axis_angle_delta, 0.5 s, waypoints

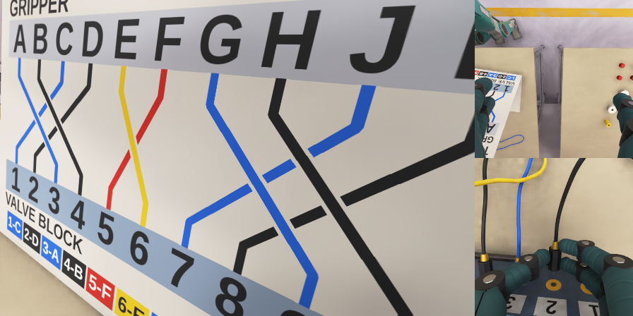R 449 -358 62, -3 -7 -100, 15 99 -7, 8, tips 0 -12 145, 12 13 146, -12 13 146. L 266 449 370, -1 1 -100, 30 95 1, 126, tips 0 75 145, 12 -74 147, -12 -74 147. Base. Head 0 36. Camera 196 0 202, 81 0 -58, 0 -100 0

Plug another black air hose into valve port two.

right position: 1.6 -0.4 0.2; rotation: 0.01 -1.00 -0.01 1.0; gripper: 0.0; thumb: 0.0 1.1 -0.5; index: 0.0 -0.9 -0.3; middle: 0.0 -0.9 -0.3
left position: 0.0 0.0 0.0
